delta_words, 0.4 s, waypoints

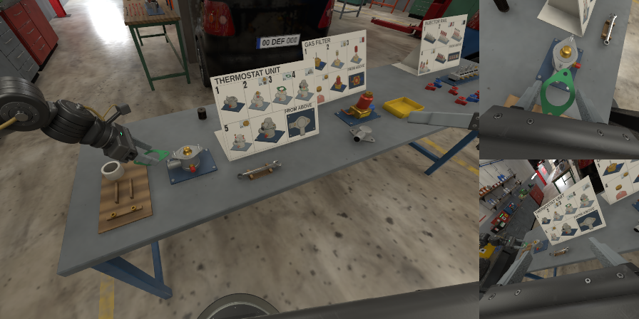R 359 221 308, -61 38 70, 79 36 49, 110. L -275 428 408, 48 82 31, 54 0 -84, 66. Base. Head -7 48. Camera 1432, 0 74 67, 100 0 0

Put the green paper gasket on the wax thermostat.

R right 0 L right 42 up 10 away 23 ccw 1 close 2 B500500500 E500499
